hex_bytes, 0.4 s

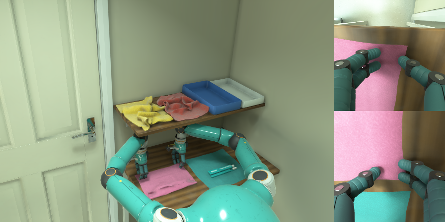R 105 1048 1401, -1 100 -1, -46 1 89, 27, tips 0 -23 145, 12 22 146, -12 22 146. L -101 1047 1296, 0 100 0, -46 0 89, 27, tips 0 23 145, 12 -22 147, -12 -21 147. Base. Camera 1069, 2 46 89, 100 -4 0

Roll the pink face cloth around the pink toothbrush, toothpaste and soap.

7FD803841800800800C858008008008008008008008008007FE7FC841800800800C93800800800800800800800800800800800800
